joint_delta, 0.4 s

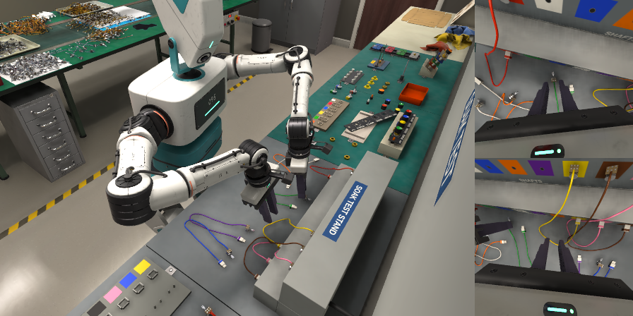R joints 112 55 -108 122 94 -69 78, 433 -179 82, 21 17 -96, -18 -96 -21, 24. L joints 107 7 -110 88 96 -73 89, 489 -2 40, 19 4 -98, 18 -98 0, 27. Torso joints 270. Base. Camera 581 -780 820, -30 70 -65, 91 41 2

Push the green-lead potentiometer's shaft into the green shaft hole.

L483493480490488523497500 B500500500
